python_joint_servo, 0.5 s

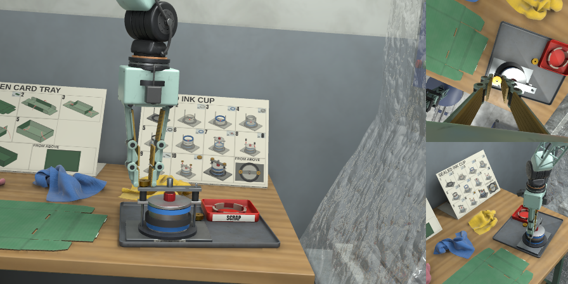R joints 38 40 102 0 38 124, 642 -473 142, 0 0 -100, 32 -95 0, 26. Torso joints 143. Camera -554 -596 451, 98 -2 -18, -1 -100 7
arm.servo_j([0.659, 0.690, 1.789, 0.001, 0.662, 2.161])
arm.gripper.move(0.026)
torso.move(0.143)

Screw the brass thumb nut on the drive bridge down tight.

arm.servo_j([0.658, 0.689, 1.791, 0.000, 0.657, 2.413])
arm.gripper.move(0.014)
